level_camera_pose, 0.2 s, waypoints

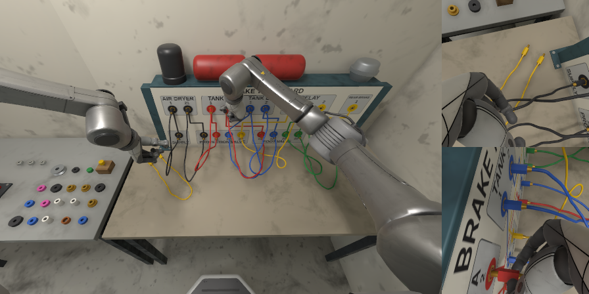R 25 451 617, -52 68 52, 76 65 -10, 1, tips 18 39 121, 19 64 124, 7 49 68, -11 47 60. L -205 462 416, 70 56 45, 62 -78 1, 10, tips 17 -32 122, 18 -70 124, 7 -47 80, -11 -43 71. Base. Head -1 47. Camera 703, 0 73 68, 100 0 0
R506613404448568552576565490001t500500500i500500500m500500500r500500500 L449615354570556545562422501010t500500500i500500500m500500500r500500500 B500500500 E500500

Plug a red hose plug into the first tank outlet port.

R506613405448568552576565490000t500514495i503484491r500499500 L449616354570556545562422501010
